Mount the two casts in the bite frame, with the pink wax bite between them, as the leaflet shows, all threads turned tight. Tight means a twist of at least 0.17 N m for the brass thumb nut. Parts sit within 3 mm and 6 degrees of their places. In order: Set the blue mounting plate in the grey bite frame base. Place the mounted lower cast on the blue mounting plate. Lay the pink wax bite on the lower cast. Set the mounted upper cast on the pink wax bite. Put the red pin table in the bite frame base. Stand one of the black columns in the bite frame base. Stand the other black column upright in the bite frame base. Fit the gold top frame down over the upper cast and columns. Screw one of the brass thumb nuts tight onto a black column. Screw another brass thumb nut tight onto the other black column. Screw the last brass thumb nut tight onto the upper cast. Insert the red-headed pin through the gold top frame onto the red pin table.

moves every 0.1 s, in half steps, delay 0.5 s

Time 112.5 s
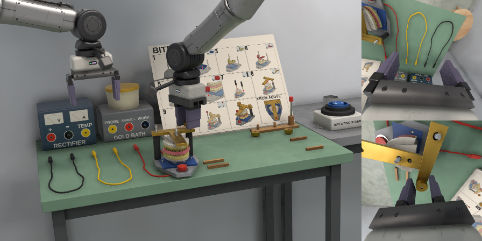C516 R498601598499600500431499572033e548504558 L443576577500600500405500468094e377500541

R500500500500380500500e546534591
R500500500497380499500
R500500500497382499500
R499500498498382501500
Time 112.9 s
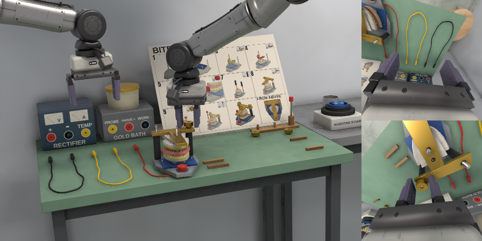C516 R499601598500600501400500493033e564512573 L444576577500600500405500468094e377500541

R500500500500380500500
R501500502500380500500
R498500501500382500500e498518593
R500500500498382501500
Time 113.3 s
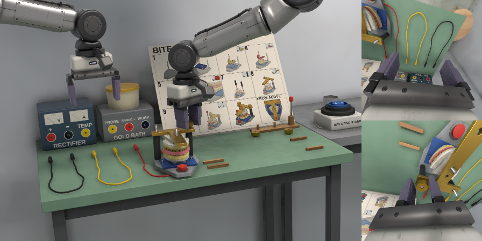C516 R499601598500600500442500418033e572519592 L444576577500600500405500468094e377500541

R498500501500382500500
R500500500500380500500
R499500498499380498500
R501500502499382498500
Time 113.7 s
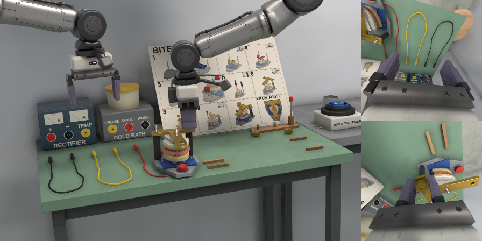C516 R499601598500600500526500404033e573523610 L444576577500600500405500468094e377500541

R498500501498382501500
R500500500498380501500
R498500501500380500500
R497500499500380500500
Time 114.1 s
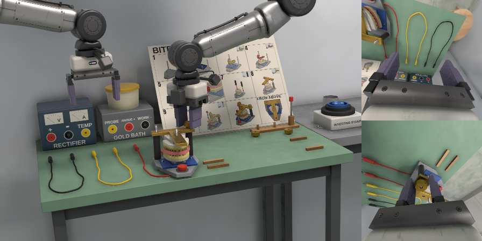C516 R499601598500600500591500459033e569525627 L444576577500600500405500468094e377500541

R497500499500382500500e433492571
R500500500499384498500
R501500502499394498500e450490542
R500500500500410500482e478494518
